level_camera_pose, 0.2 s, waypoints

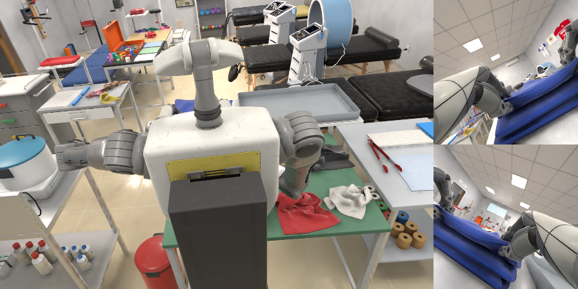R -69 670 1238, -33 65 69, -12 -75 65, 3, tips 16 37 135, 26 56 136, 9 57 136, -12 53 131. L -259 669 1237, 26 65 71, -7 75 -66, 4, tips 16 -35 135, 26 -55 136, 5 -55 137, -11 -52 131. Base. Camera 1028, -6 57 82, 99 10 0
R483668560467565569488425565003t500500500i500500500m500500500r500500500 L435667559526565571493575434004t500500500i500500500m500500500r500500500 B500500500

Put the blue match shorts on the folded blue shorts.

R483667560467565568488425565018t499492499i500516500m499513499r501519500 L435667560526565571493575434019t499506499i500483500m502484499r500479501
